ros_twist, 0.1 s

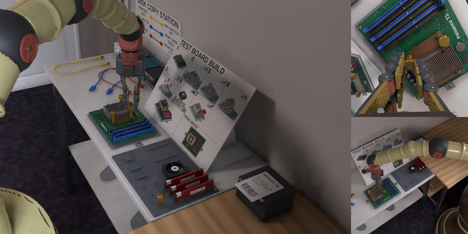R 651 498 78, -1 0 -100, -79 61 1, 15. Camera 42 -562 830, 51 66 -55, 81 -58 4

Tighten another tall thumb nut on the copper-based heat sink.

twist: {linear: {x: 0.004, y: -0.001, z: -0.003}, angular: {x: 0.00, y: 0.00, z: 0.00}}
gripper: {position: 0.030}
